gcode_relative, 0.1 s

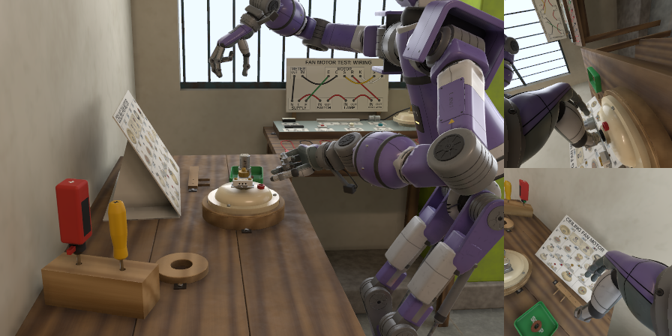R 519 -234 332, 0 0 -100, 97 25 0, 62, tips 15 8 124, 24 85 125, 6 85 125, -10 40 66. L 420 58 112, 91 -13 -39, 14 99 0, 25, tips 15 -18 125, 16 -73 125, 7 -43 74, -10 -41 66. Base. Camera 586 1306 509, -8 -95 -29, -100 8 1

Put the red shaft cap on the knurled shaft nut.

T1 G91 G1 X0.0 Y0.0 Z0.0 A0.0 B0.0 C0.0 S61.9
T2 G91 G1 X0.3 Y-0.1 Z-1.5 A-0.6 B-3.7 C0.0 S24.2
T2 M100 (thumb) 0.0 -4.1 -0.5
T2 M100 (index) 0.0 2.7 -0.5
